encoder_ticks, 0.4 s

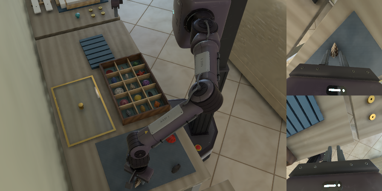R joints 99 79 -112 103 -77 -1 -67, 410 -422 133, 0 0 -100, 0 -100 0, 16. L joints 88 81 -122 72 -57 10 -41, 367 605 34, 0 0 -100, 82 -57 0, 28. Torso joints 798. Base. Camera 403 1069 1198, -7 -62 -79, -99 10 0
3175,2951,775,3220,1176,2033,1288,16,3055,2974,656,2867,1396,2159,1578,28,798,0,0,2048

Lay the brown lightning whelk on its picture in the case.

3174,2951,775,3219,1176,2033,1288,16,3146,3055,733,3020,1243,2067,1526,24,798,0,0,2048
